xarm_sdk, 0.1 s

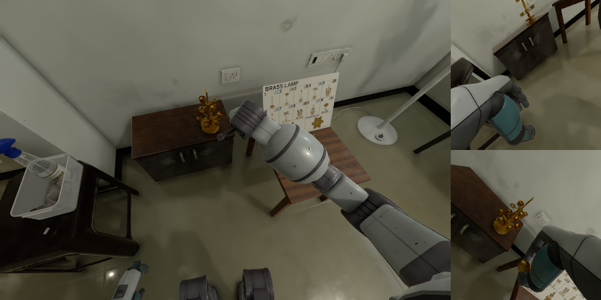R 696 -138 624, 5 -27 -96, 99 14 1, 16, tips 21 33 153, 23 82 155, 9 56 79. L 200 339 336, -1 0 -100, -100 0 1, 45, tips 21 -25 153, 30 -91 154, 6 -91 154. Base. Head -7 58. Camera 246 -8 1214, 52 -6 -85, -12 -99 0
right.set_servo_cartesian([696.2, -137.6, 623.8, 179.6, 15.8, 98.2])
right.set_gripper_position(114)
right.move_thumb(21.4, 32.5, 152.8)
right.move_index(22.9, 81.8, 155.0)
right.move_middle(8.6, 56.1, 78.8)
left.set_servo_cartesian([200.4, 339.2, 336.3, 179.5, 0.1, -90.0])
left.set_gripper_position(325)
left.move_thumb(21.3, -25.0, 152.7)
left.move_index(29.8, -90.7, 154.5)
left.move_middle(5.8, -91.2, 154.2)
base.move(0.0, 0.0, 0.0)
head.move(-7.0, 58.1)

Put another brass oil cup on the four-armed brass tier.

right.set_servo_cartesian([728.3, -89.9, 640.4, 179.5, 15.5, 101.7])
right.set_gripper_position(4)
right.move_thumb(22.9, 43.5, 150.2)
right.move_index(24.1, 71.6, 152.4)
right.move_middle(8.6, 56.2, 78.9)
left.set_servo_cartesian([200.4, 339.2, 336.2, 179.5, 0.0, -90.0])
left.set_gripper_position(326)
left.move_thumb(21.4, -24.8, 152.8)
base.move(0.1, 0.0, 0.0)
head.move(-6.8, 58.1)
